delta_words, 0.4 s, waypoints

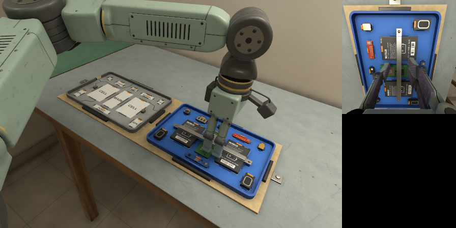R 133 353 356, 0 100 0, -57 0 -82, 44. Camera 381, 4 62 78, 100 -7 0

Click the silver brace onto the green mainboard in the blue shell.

R up 9 ccw 1 open 1
